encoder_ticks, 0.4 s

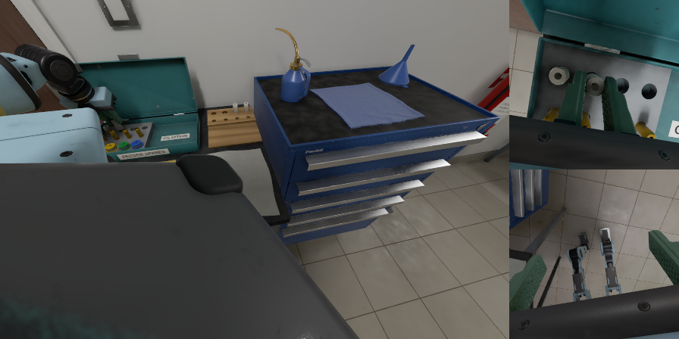R joints 155 20 -84 73 -63 115 -120, 499 -117 346, 1 0 -100, 0 -100 0, 110. L joints 111 144 -85 106 86 -66 29, 81 759 68, 17 36 -92, 91 -42 0, 19. Torso joints 356. Base. Head 54 49. Camera 177 64 394, 38 54 -75, 81 -58 0
3806,2281,1098,2874,1326,3356,682,110,3308,3688,1078,3249,3031,1294,2383,19,356,0,0,2048,2668,2603

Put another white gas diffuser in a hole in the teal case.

3806,2281,1098,2874,1327,3356,682,110,3314,3686,1058,3250,3020,1309,2387,14,356,0,0,2048,2667,2603
